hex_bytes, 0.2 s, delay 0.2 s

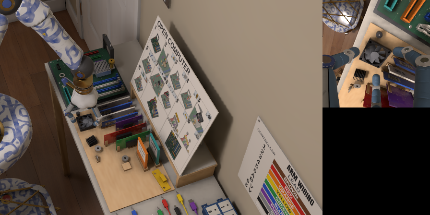R -166 1467 1104, 0 100 0, 93 0 37, 72, tips 0 -44 146, 38 22 147, -38 22 146. Base. Camera 1516, 5 78 62, 100 -6 0

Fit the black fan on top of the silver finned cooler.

8008008008008008007D5800800800800800800800800800800800800
